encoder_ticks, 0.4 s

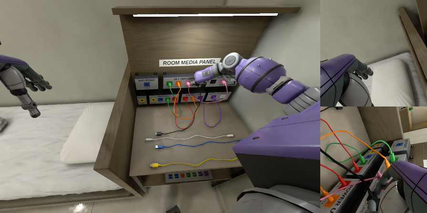R joints 46 73 -23 79 100 -53 -95, 530 -494 1000, 53 -31 -79, 37 92 -11, 6, tips 21 33 107, 18 63 108, 6 45 62, -10 44 55. L joints 98 45 -50 122 63 -108 61, 467 154 1187, 0 0 -100, -100 0 0, 96, tips 15 12 123, 21 -106 124, 4 -106 125, -13 -107 122. Torso joints 483. Base. Head -27 46. Camera 130 -35 1375, 62 -31 -72, -45 -89 0
2568,2875,1792,2951,3182,1444,971,6,21,33,107,18,63,108,6,45,62,-10,44,55,3165,2560,1483,3432,2766,824,2737,96,15,12,123,21,-106,124,4,-106,125,-13,-107,122,483,0,0,2048,1744,2569

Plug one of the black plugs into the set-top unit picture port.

2557,2866,1809,2923,3217,1448,939,0,19,59,89,25,34,86,6,45,62,-10,44,56,3166,2557,1482,3429,2764,824,2737,96,15,12,123,21,-106,124,4,-106,125,-13,-107,122,483,0,0,2048,1744,2569
